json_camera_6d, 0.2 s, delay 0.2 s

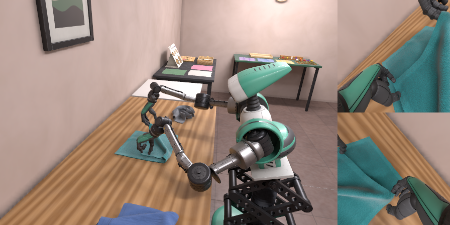R -103 63 1526, 37 86 34, -93 34 15, 31, tips 15 24 124, 21 70 125, 4 70 125, -12 70 121, -27 72 109. L -125 208 1326, -3 93 38, 95 14 -27, 15, tips 15 -26 124, 15 -67 125, 6 -44 75, -10 -40 66, -21 -39 60. Base. Camera 1540, 3 -92 -39
{"right": {"position": [-0.103, 0.063, 1.526], "rotation": [-0.014, 0.376, -0.927, -0.929, 0.339, 0.151], "gripper": 0.031, "thumb": [0.015, 0.024, 0.124], "index": [0.021, 0.070, 0.125], "middle": [0.004, 0.070, 0.125], "ring": [-0.012, 0.070, 0.121], "little": [-0.027, 0.072, 0.109]}, "left": {"position": [-0.125, 0.208, 1.326], "rotation": [0.307, -0.351, 0.885, 0.951, 0.143, -0.274], "gripper": 0.015, "thumb": [0.015, -0.026, 0.124], "index": [0.015, -0.067, 0.125], "middle": [0.006, -0.044, 0.075], "ring": [-0.010, -0.040, 0.066], "little": [-0.021, -0.039, 0.060]}, "base": [0.000, 0.000, 0.000]}

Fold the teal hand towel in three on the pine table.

{"right": {"position": [-0.103, 0.063, 1.526], "rotation": [-0.014, 0.376, -0.927, -0.929, 0.339, 0.151], "gripper": 0.031, "thumb": [0.015, 0.023, 0.124], "index": [0.020, 0.068, 0.126], "middle": [0.005, 0.070, 0.125], "ring": [-0.013, 0.070, 0.121], "little": [-0.027, 0.072, 0.109]}, "left": {"position": [-0.125, 0.211, 1.327], "rotation": [0.305, -0.349, 0.886, 0.952, 0.140, -0.272], "gripper": 0.015, "thumb": [0.015, -0.025, 0.124], "index": [0.015, -0.068, 0.125], "middle": [0.006, -0.044, 0.075], "ring": [-0.010, -0.040, 0.066], "little": [-0.021, -0.039, 0.060]}, "base": [0.000, 0.000, 0.000]}
